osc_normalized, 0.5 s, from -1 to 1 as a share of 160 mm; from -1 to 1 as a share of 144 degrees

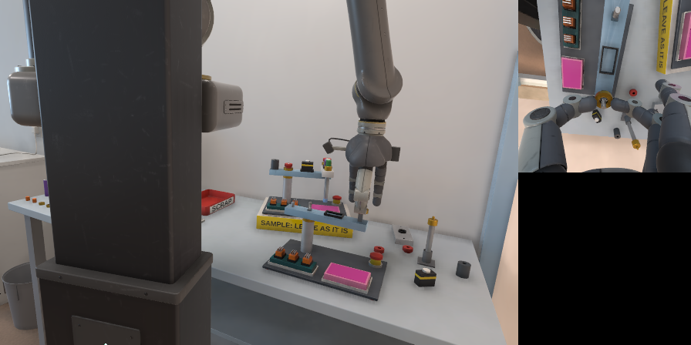R 267 -365 150, 2 0 -100, 99 -15 2, 21, tips 0 -25 159, 30 95 176, 0 20 160, -30 94 177. Base. Camera -499 -290 385, 95 22 -21, 23 -97 4

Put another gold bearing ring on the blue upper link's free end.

[0.001, 0.000, -0.076, 0.000, 0.000, 0.000, 0.92, 0.000, 0.006, -0.005, 0.000, 0.000, 0.000, 0.000, -0.007, -0.006, 0.000, 0.000, 0.000, 0.000, 0.000, 0.000]
